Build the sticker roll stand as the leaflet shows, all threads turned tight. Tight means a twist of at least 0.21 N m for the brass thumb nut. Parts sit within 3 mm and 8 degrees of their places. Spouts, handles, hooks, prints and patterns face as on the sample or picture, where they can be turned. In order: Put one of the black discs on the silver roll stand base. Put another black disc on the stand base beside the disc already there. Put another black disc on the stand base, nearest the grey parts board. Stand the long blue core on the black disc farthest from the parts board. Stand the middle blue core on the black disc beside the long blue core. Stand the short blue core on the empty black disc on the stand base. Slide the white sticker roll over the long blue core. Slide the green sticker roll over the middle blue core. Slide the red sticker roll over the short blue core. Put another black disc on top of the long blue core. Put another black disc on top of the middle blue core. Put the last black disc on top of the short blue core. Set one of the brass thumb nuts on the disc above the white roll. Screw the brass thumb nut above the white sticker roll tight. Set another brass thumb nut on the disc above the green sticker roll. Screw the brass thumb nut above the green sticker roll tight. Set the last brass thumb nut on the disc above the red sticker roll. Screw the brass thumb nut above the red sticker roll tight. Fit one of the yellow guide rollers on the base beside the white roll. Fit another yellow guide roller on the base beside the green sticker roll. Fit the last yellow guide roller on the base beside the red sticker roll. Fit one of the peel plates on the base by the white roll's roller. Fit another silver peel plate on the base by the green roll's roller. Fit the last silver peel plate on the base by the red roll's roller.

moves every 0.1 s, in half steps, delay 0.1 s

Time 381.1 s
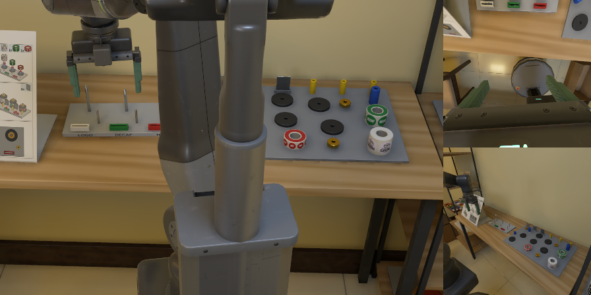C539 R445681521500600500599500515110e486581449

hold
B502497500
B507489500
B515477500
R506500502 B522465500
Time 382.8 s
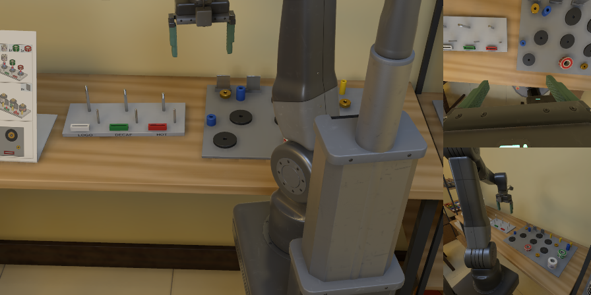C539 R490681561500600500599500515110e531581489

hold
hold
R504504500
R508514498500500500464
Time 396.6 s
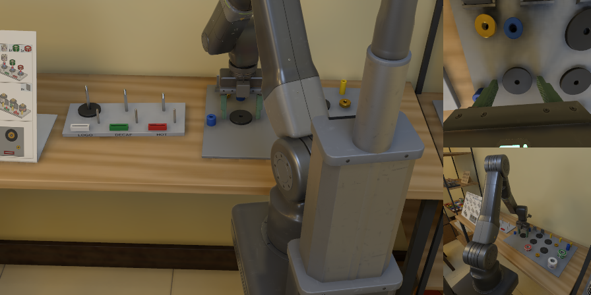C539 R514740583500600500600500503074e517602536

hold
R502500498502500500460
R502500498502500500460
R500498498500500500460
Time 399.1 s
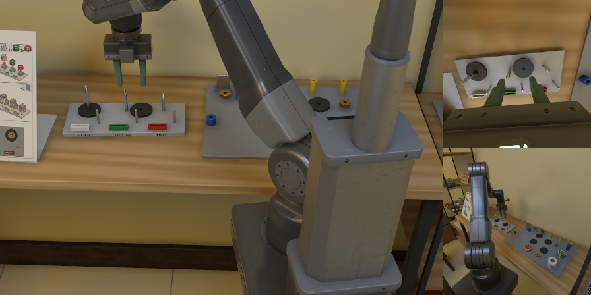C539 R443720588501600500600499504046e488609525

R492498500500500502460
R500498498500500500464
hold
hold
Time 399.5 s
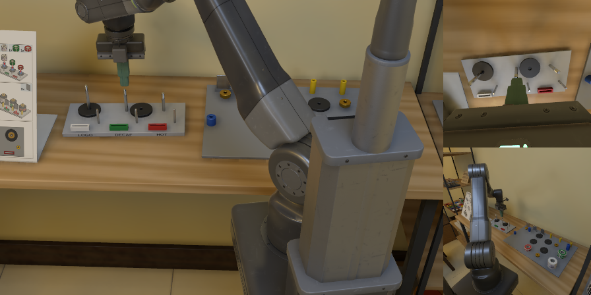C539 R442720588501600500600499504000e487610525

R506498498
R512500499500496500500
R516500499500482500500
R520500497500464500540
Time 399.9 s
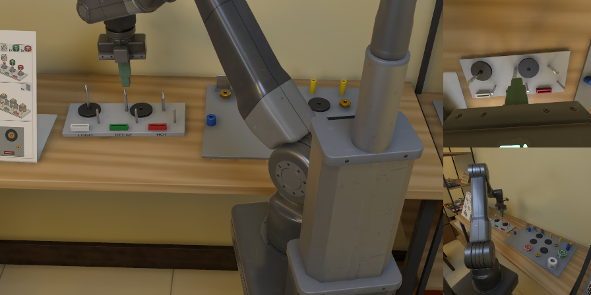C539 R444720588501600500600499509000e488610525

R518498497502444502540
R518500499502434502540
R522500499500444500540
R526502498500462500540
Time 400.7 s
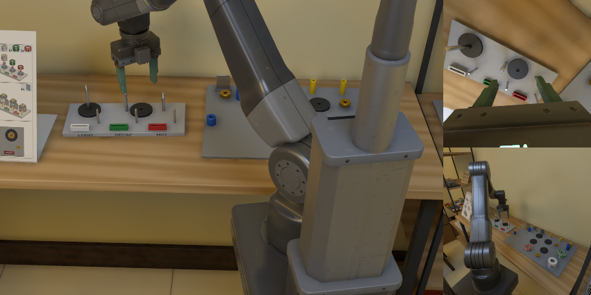C539 R451721588500600500583500556074e492607525

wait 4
R504498498
hold
hold
hold
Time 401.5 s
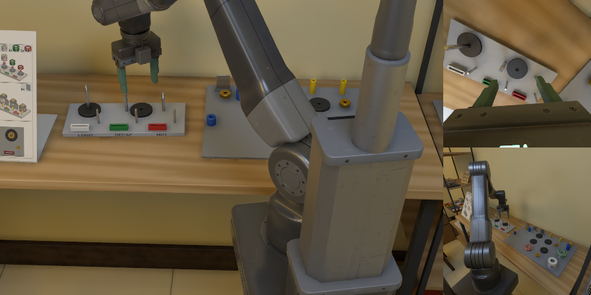C539 R451721588500600500583500556074e492607525

R502512500
R502530500
R502550498
R504560498
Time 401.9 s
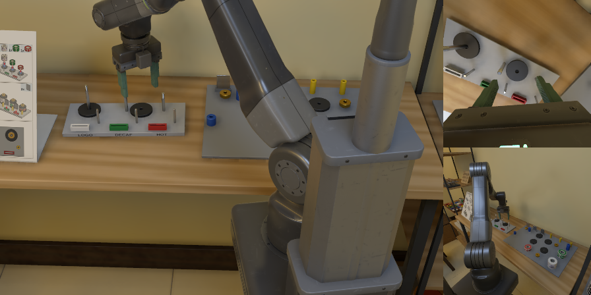C539 R451727588500600500583500556074e490610527

R504558498
R504550498
R502534498
R502520498
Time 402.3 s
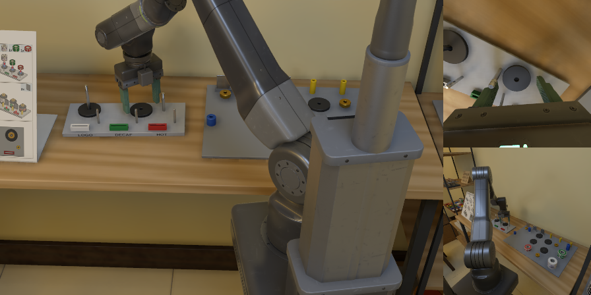C539 R451738588500600500583500556074e486615531

R502508498
R502502498
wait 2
R502498498500500500460
R502498498500500500460
R502498500500500500460
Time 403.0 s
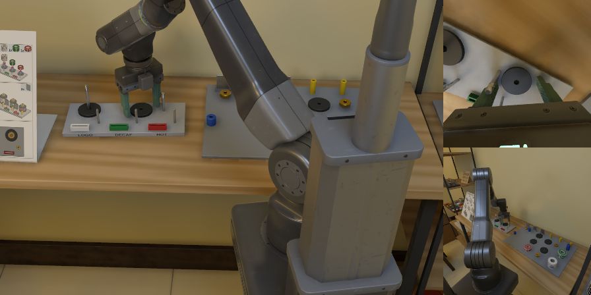C539 R451739588500600500583500556074e486615531

hold
R502498498500500500460
R502498498500500500490
R502494498502500500490
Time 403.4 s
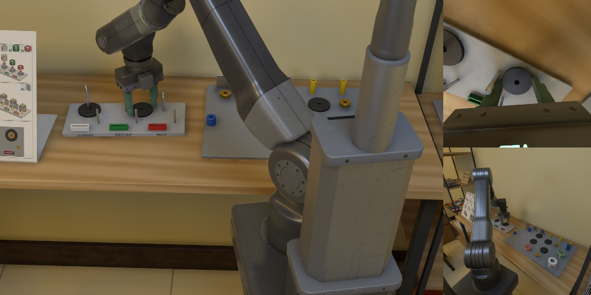C539 R451739588500600500583500556057e486615531

R500488498502500502490
R500468498
R502440498
R500422500500502500500
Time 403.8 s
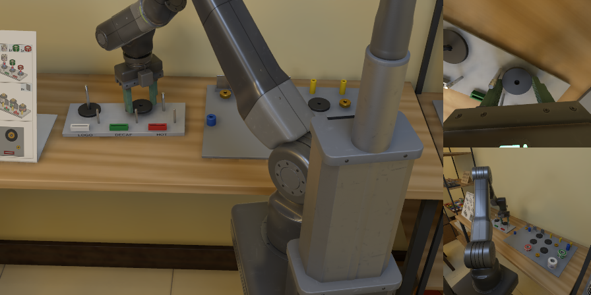C539 R451733588499600501583500556057e488612529

R496424498500506500500
R488442499498524500500
R478464499498550500500
R470482498500566500500
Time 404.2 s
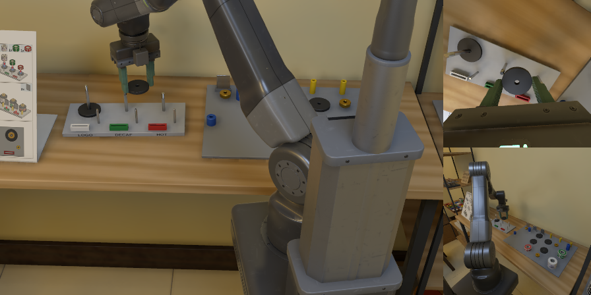C539 R448721588500600500592500539057e491608525

R468490498500566500500
R474494498500550500500
R482498499500526500500
R490498497
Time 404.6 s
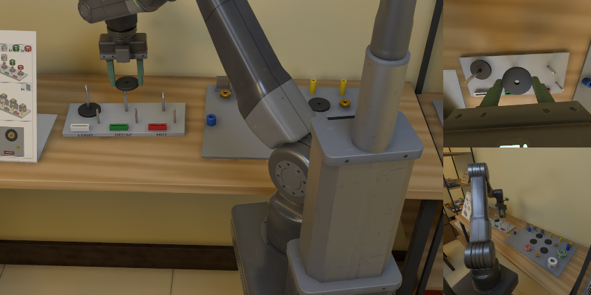C539 R442720588500600500600500504057e488609525

R496498498500502502500
hold
R502498500500500500500
hold
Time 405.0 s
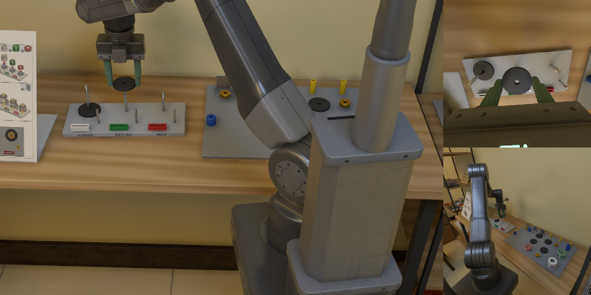C539 R442720588500600500600500503057e487610525

hold
R502508498
R502518498
R502524498
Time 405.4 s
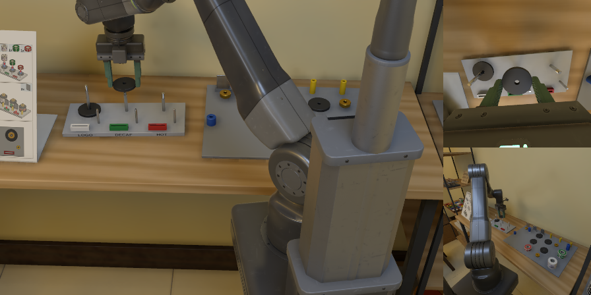C539 R442722588500600500600500504057e487611526

R502526498
R502538500
R502550500
R502556498
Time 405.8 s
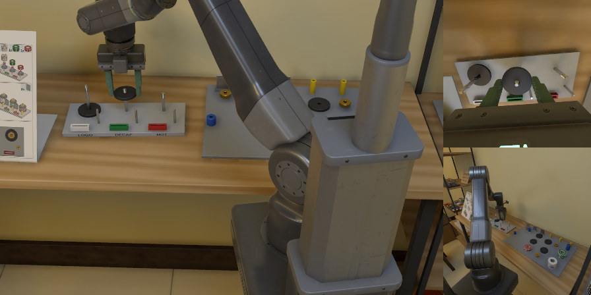C539 R441730588500600500600500504057e484614528

R502554498
R502540498
R502524498
hold
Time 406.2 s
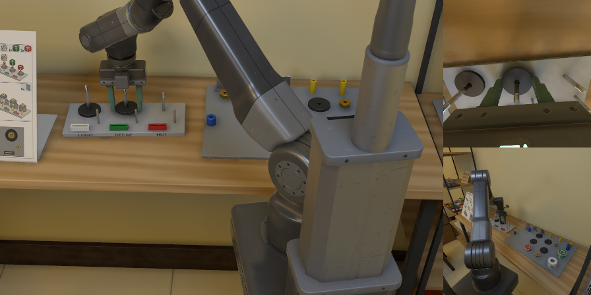C539 R441739588500600500600500504057e481619531

hold
R502498500
hold
R502498498500500500517
R502498498
hold
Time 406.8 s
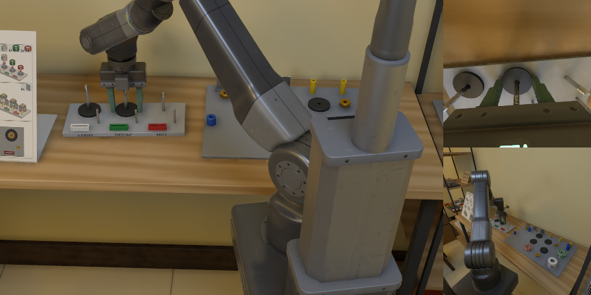C539 R442740588500600500600500504058e481619531

hold
hold
R502492498
R502484498
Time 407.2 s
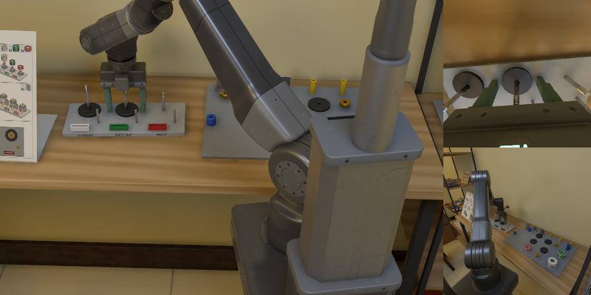C539 R442739588500600500600500504074e481619531

R502462498
R502440498
R504426498
R512426499
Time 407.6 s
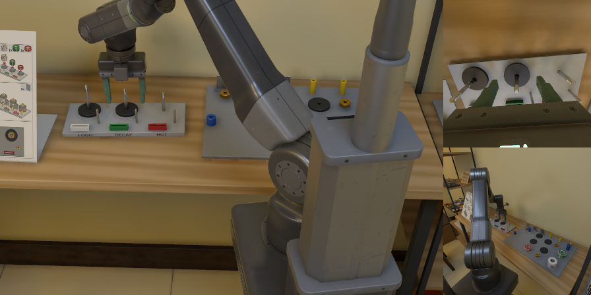C539 R442728588500600500600500504074e485613528

R538440496
R570460494
R599478492
R617488491
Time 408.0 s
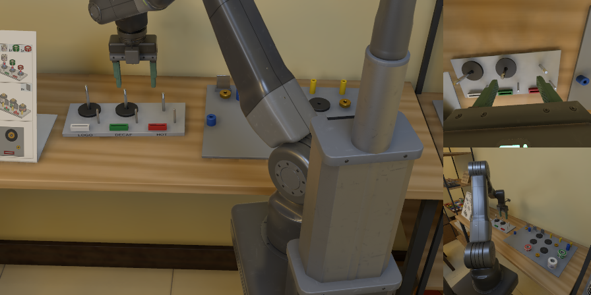C539 R455719587500600500600500504074e494605524

R625494489
R627496489
R627498489
R627498489
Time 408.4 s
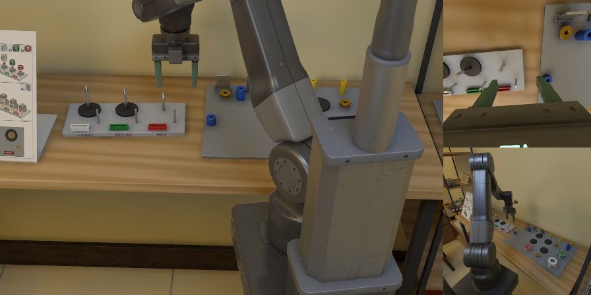C539 R481719585499600500600501504074e508597522

R627500489
R625500489
R625498489
R625498489
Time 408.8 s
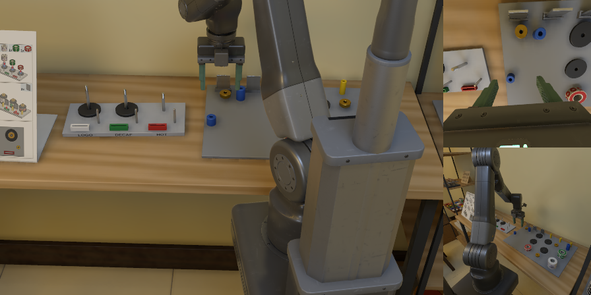C539 R508719583499600500600501504074e521592521

R627506489
R623516489
R613536491
R597554492
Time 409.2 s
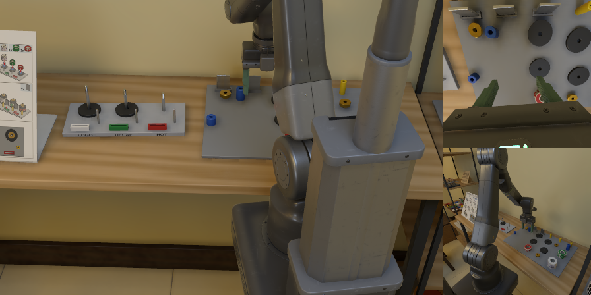C539 R533723581499600500600501504074e531592523

R564564496
R534562496502500498500
R514544499
R504522498
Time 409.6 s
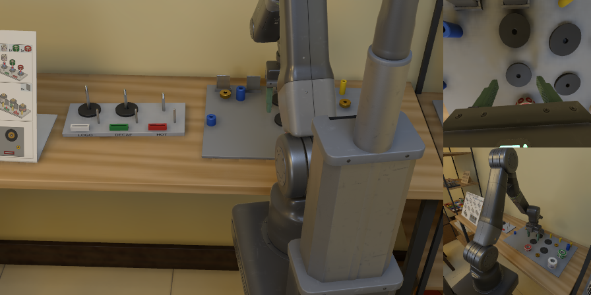C539 R543735581500600500600500504074e534597533

R500508498
hold
hold
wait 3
R498498498
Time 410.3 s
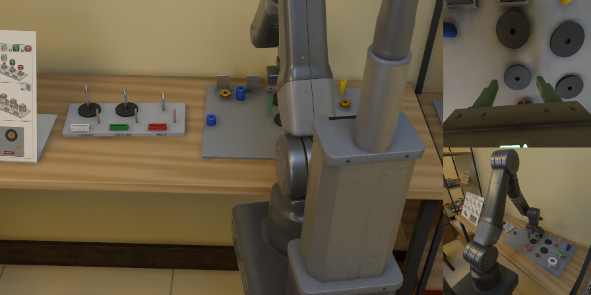C539 R543736581500600500600500504074e534597534

hold
hold
hold
R502510500
R502520500
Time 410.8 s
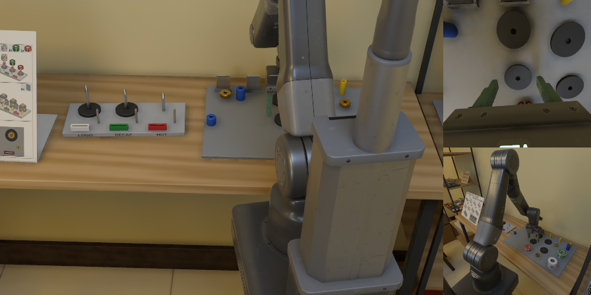C539 R543736581500600500600500504074e534598535

R502522498498500500500
R500516498
R500508498
R500502498
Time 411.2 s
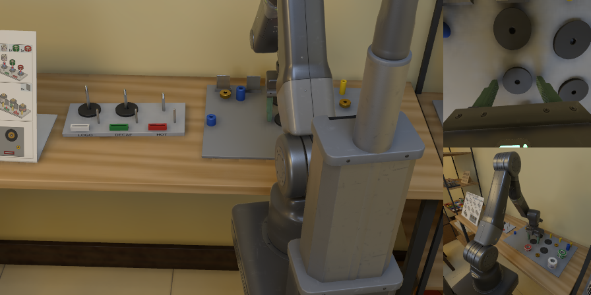C539 R543740581500600499600500504074e533600538

hold
hold
R500498498500500500460
R500498498500500500460
R500500498502500500460
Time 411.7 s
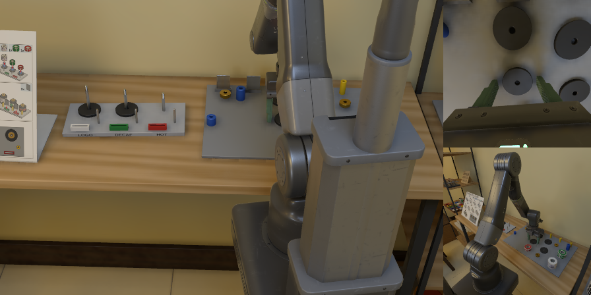C539 R543740581500600499600500504066e533600538

R500500498502500500460
R500500498500500500490
R500500498500500500490
R500496498500500500490
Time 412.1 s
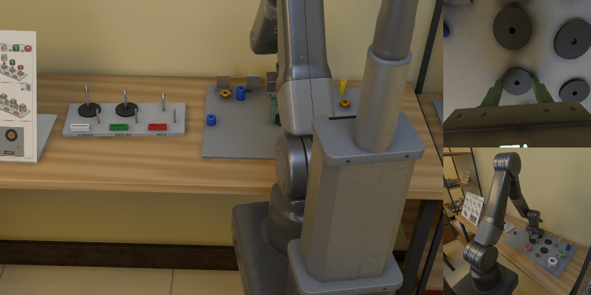C539 R543740581500600500600500504055e533600538

R500490498
R496472500
R490446499
R468430500
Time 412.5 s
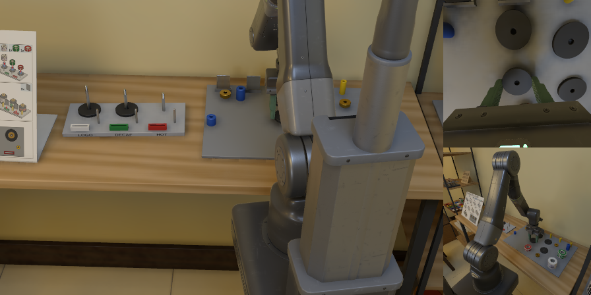C539 R542735581500600500600500504055e533597533

R434428504
R401444510
R381468513
R373486513
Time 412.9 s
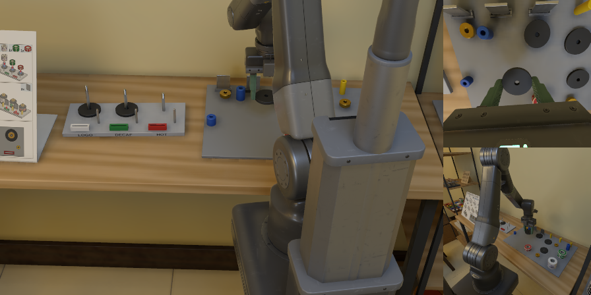C539 R523723583501600500600499504055e526593524

R371496512
R369498512
R369500514
R371500514
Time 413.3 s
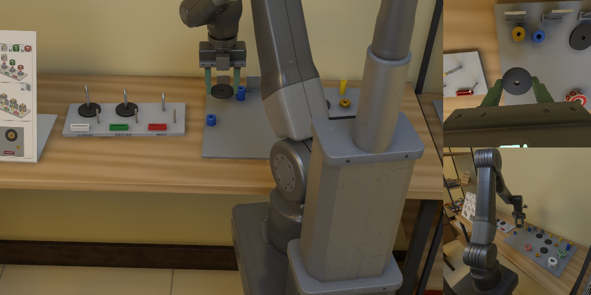C539 R495722586501600500600499504055e513596525

R373500513
R383500511
R401500510
R430498506
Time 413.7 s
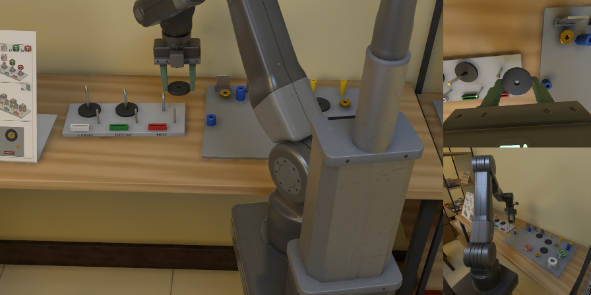C539 R470723589501600500600499504055e501602526

R462498502
R486498501
R498500500
hold
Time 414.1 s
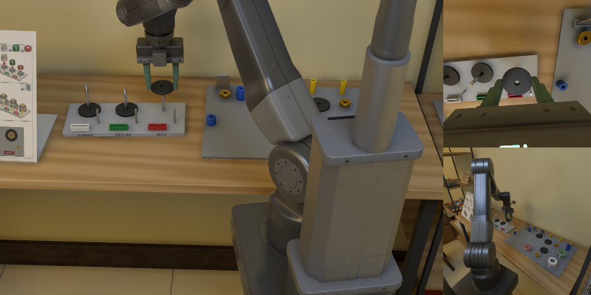C539 R465723589500600500600500504055e498604527

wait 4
R504496498
hold
R504498500
hold
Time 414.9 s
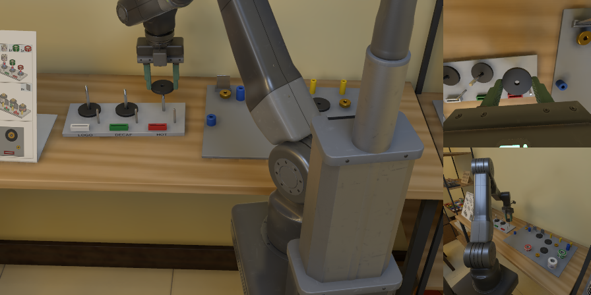C539 R465723589500600500600500504055e498604527

hold
R502508496
R502516494
R502520496
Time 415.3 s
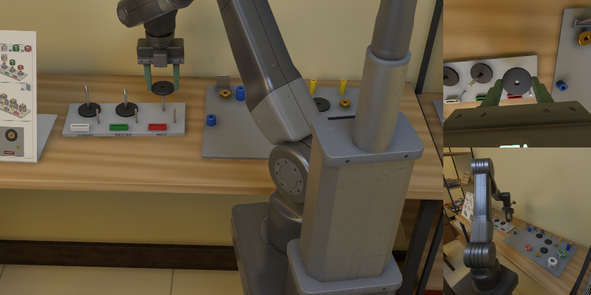C539 R465725589500600500600500504055e498605527

R502520498
R502530498
R502542498
R502548498
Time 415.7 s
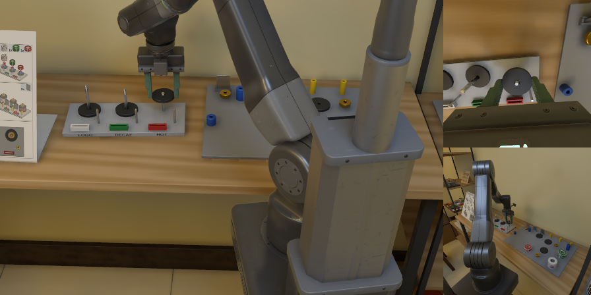C539 R465731589500600500600500504055e495608530

R502546500
R502534498
R502520498
R502508498
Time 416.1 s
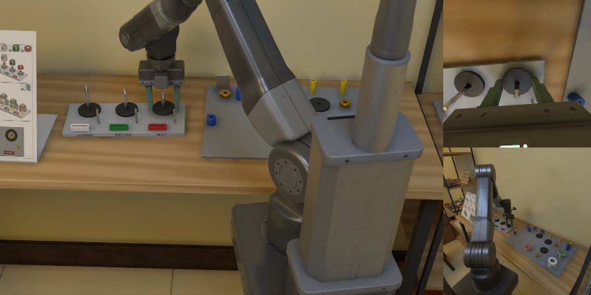C539 R465739589500600500600500504055e493612533

hold
hold
R502500500500500500519
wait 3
R502498498
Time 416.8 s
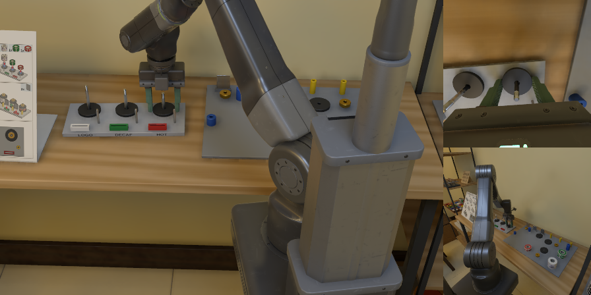C539 R465740589500600500600500504074e492612533

hold
R502494498
R502488498
R502470498
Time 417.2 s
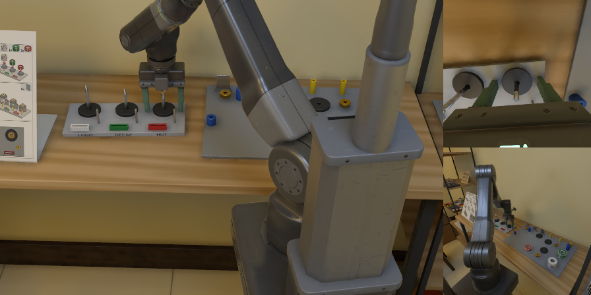C539 R465739589500600500600500504074e493611533

R500446498
R508432500
R522434501
R552448503500500500466
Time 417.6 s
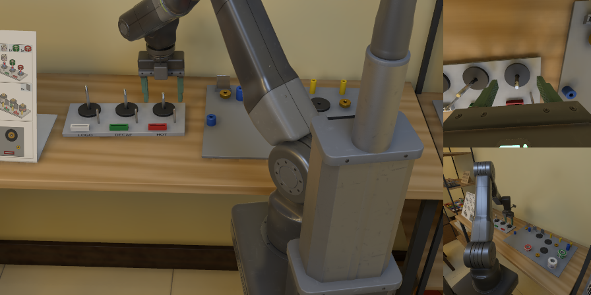C539 R466728589500600500600500504074e498605528

R588466507
R616480511
R628492512
R632496510
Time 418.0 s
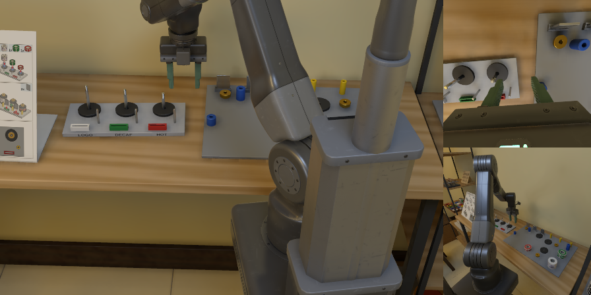C539 R485722591500600500600500504040e510599528

R634498510
R634498512
R636500512
R634500512
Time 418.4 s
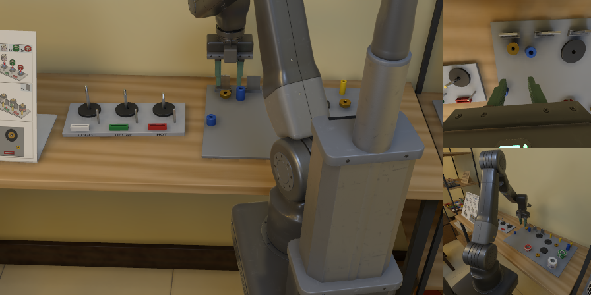C539 R514722594499600500600501504040e524596530

R634498512
R634498512
R634498512
R632500512
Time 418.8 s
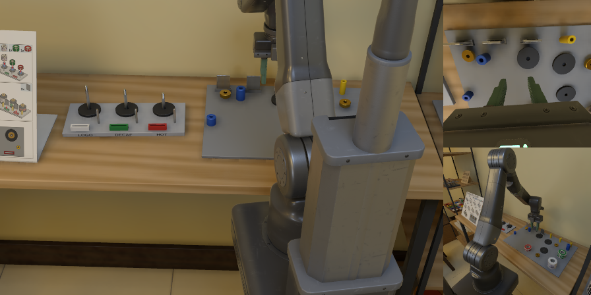C539 R542722596499600500600501504040e537596533

R632500512
R634498512
R634498512
R632500512
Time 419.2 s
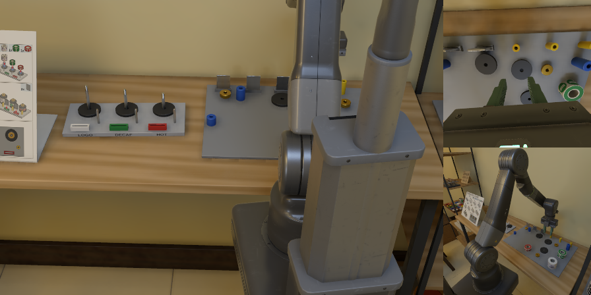C539 R570722599499600500600501504040e551599537

R630500512
R618506511
R596516508
R564520506
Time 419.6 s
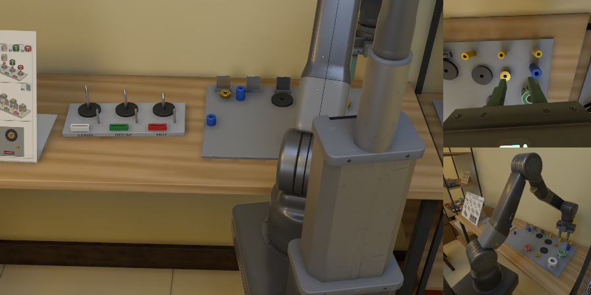C539 R597723602499600500600501504040e564604541

R530518502
R508510498
hold
hold
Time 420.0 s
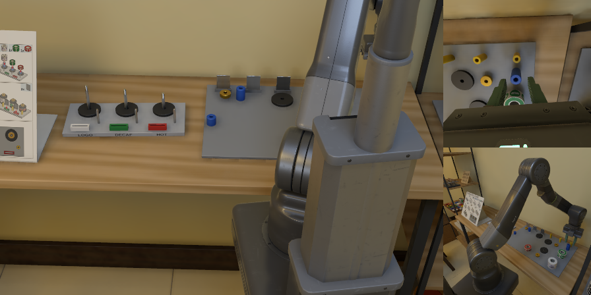C539 R603726602500600500600500504040e566607543

hold
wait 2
R494498498
R492498498
hold
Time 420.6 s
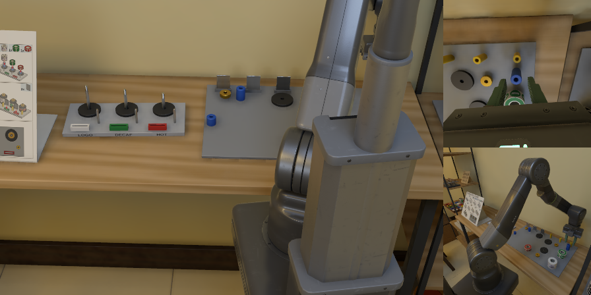C539 R602726602500600500600500504040e566606543

hold
R498512496
R498526494
R498534494
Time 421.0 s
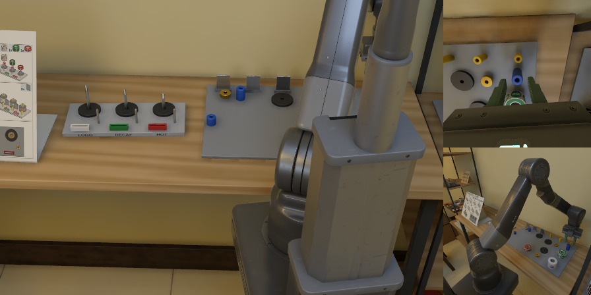C539 R602729602500600500600500504040e566608544

R498534498
R498528498
R498518500
R498508498
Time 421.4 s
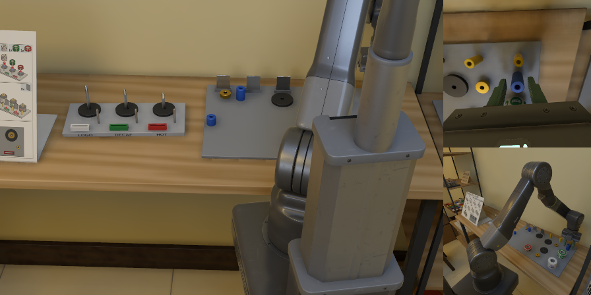C539 R602735602500600500600500504040e567610547

hold
hold
hold
R500498498502502500460
hold
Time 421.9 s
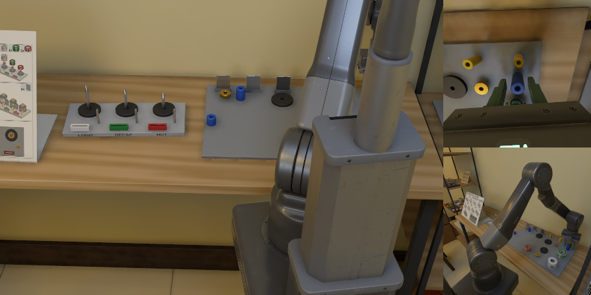C539 R602736602500600500600500503040e567611547

R498498498500500500500
hold
hold
hold
R500494498
